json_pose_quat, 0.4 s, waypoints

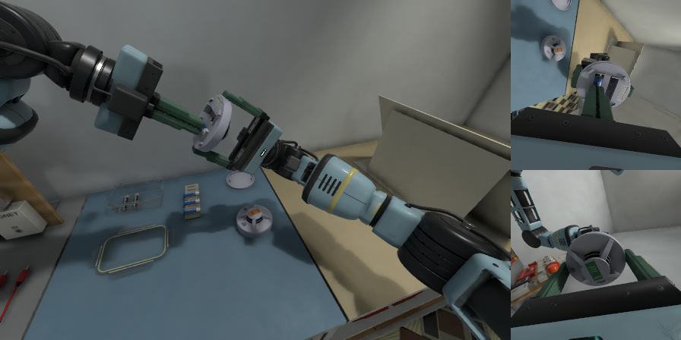R 544 73 317, -32 73 61, 25 -55 79, 99. L 529 103 325, 28 -75 -59, 22 -55 80, 3. Base. Camera 212 0 473, 79 0 -61, 0 -100 0
{"right": {"position": [0.544, 0.073, 0.317], "rotation": [0.188, 0.089, -0.434, -0.876], "gripper": 0.099}, "left": {"position": [0.529, 0.103, 0.325], "rotation": [0.444, 0.877, 0.164, 0.078], "gripper": 0.003}, "base": [0.000, 0.000, 0.000]}

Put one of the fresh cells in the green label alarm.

{"right": {"position": [0.543, 0.075, 0.318], "rotation": [0.189, 0.089, -0.434, -0.877], "gripper": 0.089}, "left": {"position": [0.532, 0.114, 0.331], "rotation": [0.445, 0.878, 0.160, 0.076], "gripper": 0.009}}
